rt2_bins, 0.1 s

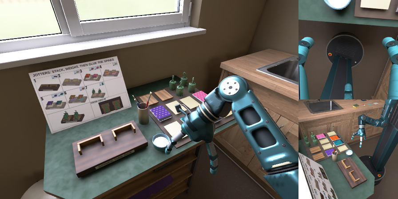R 333 74 116, 1 0 -100, -17 -98 0, 148, tips 0 -84 153, 73 42 153, -73 42 153. Base. Camera 61 273 551, 80 -16 -59, -21 -98 -2

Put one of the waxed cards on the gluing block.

0 128 128 128 128 128 128 0 128 128 128 128 128 128 128 128 128 146 128 128
